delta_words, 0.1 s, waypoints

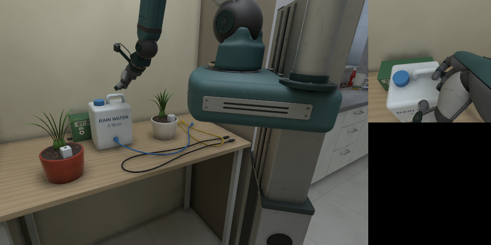R -267 202 877, -58 80 -16, -6 16 99, 29, tips 16 16 107, 16 77 107, 7 44 74. Base. Camera 466, 1 35 94, 100 -4 0

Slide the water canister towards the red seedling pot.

R left 7 up 8 away 9 tipaway 4 ccw 4 tipright 2 open 1t499499501i500500500m500500500 B500500499
